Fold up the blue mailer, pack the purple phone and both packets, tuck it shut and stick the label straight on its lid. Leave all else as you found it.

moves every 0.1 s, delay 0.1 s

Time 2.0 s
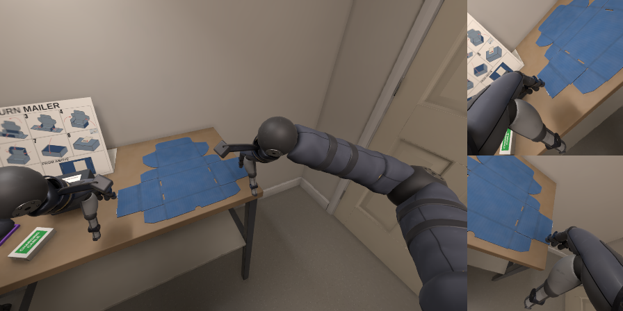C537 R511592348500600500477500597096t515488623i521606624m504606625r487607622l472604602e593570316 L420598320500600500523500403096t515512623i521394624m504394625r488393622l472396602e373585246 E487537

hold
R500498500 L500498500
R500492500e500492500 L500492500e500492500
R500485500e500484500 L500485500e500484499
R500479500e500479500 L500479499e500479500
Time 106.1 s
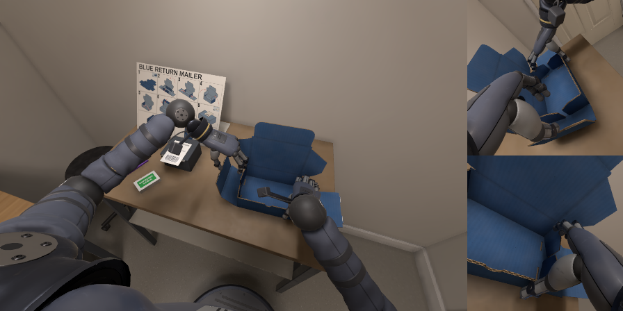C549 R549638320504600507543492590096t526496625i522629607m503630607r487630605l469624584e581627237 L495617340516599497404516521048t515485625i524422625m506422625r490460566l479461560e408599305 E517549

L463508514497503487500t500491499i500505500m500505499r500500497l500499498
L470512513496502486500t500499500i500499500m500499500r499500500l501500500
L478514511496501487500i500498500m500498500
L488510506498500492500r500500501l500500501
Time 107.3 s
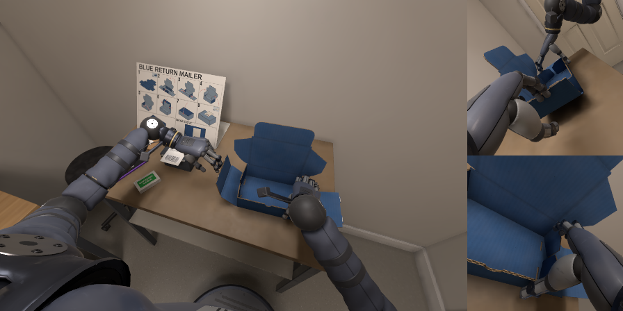C549 R549638320504600508543491590096t526496625i522629607m503630607r487630605l469624584e581627237 L480628346546588488415547522046t515484625i524423625m506423625r490460566l478461560e401604294 E517549

L518515497498501492500
L528501494498501494500
L533494492499500495500
L533494492499499495500
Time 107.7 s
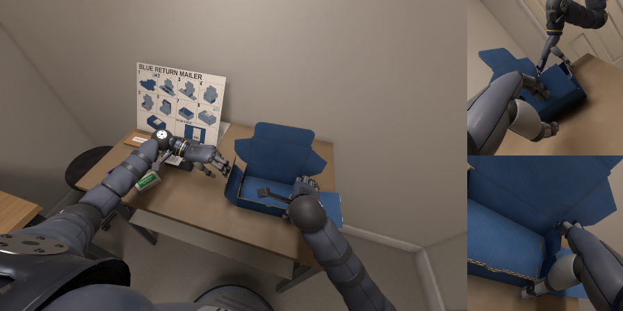C549 R549638320504600508543491590096t526496625i522629607m503631607r487630605l469624584e581627236 L490632344556582485421558522046t515484625i524423625m506423625r490460566l478461560e408610292 E517549

L531497492499500496500
L530500493499500497500
L529503494
L527504494500500501500
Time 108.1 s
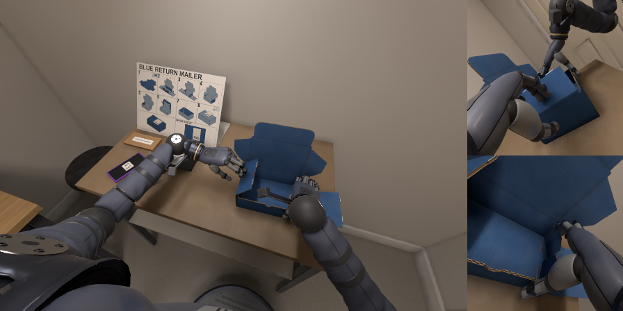C549 R549639320504600508543491590096t526496625i522629607m503631607r487630605l469624584e581627236 L503631341560578484424562521046t515484625i524424625m506423625r490460566l478461560e414614292 E517549

L521504495502500507500
L514504497504500513500
L508505499504500516500
L506505499504500516500m500499501
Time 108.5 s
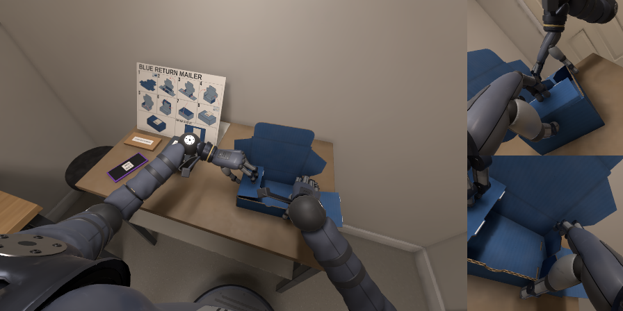C549 R549639320504600508543491590096t526496625i522629607m503631607r487630605l469624584e581627236 L511633339549586487417551523046t515484625i524423625m506423625r490460566l478461560e418614294 E517549

L506505499504500516500
L505504500504499516500
L503503501503499510500m501499500
L501502501501500503500t500499499
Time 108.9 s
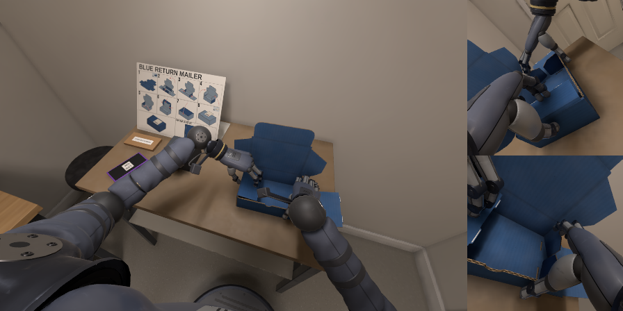C549 R549639320504600508543491590096t526496625i522629607m503631607r487630605l469624584e581627236 L512635338528596493407529525047t515484625i524423625m506422626r490460566l478461560e419610301 E517549

hold
Lm500501500
L501501500500500501500i500504500m499500500
L502505500502500508500i500512500
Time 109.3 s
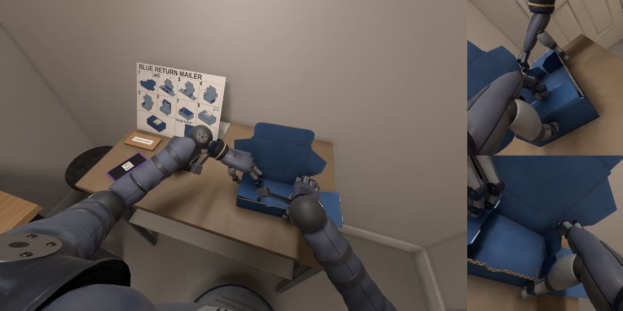C549 R549639320504600508543491590096t526496625i522629607m503631607r487630605l469624584e581627236 L512635338527596493407528525047t515484624i524423625m507421625r490460566l478461560e419610301 E517549

R501504501 L502508500504500515500i500506500
L502510500504500517500t501492499i500501499m500504499r500500499l500500499
R500503501 L501511500504500517500t501491499i500496499r500500498
R500503501 L501510501505500517500i500500499m500505500l501500498
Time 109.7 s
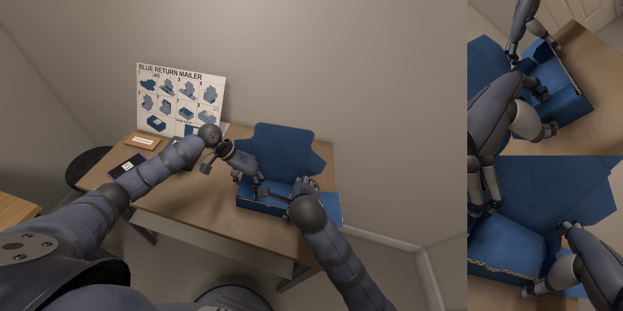C549 R549638320504600508543491590096t526496625i522629607m503630607r487630605l469624584e581627236 L512638338506600498404506526040t515481623i524428625m506423625r490460565l478461559e422607305 E517549

L501509501505500517500t500497500i500503500m500503500
L500508501504500517500t499497500i499505500m500503500r500500499
L500507501504500515500t499497500i500504500
L499507501503500511500t500496500i500501500m500502500l500500499
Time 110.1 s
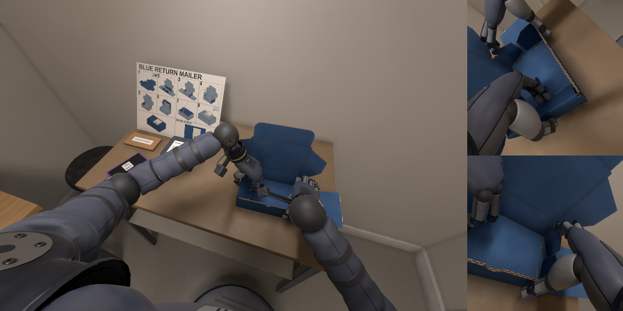C549 R549638320504600507543492590096t526496625i522629607m503630607r487630605l469624584e581627237 L511642339480598505405479525033t515476623i523430625m506428625r490460564l479461558e428604311 E517549

L497507502502500506500t500496500i500501500m500502500
L496506502501500503500t501496500i500501500m500502500
L495506502
hold
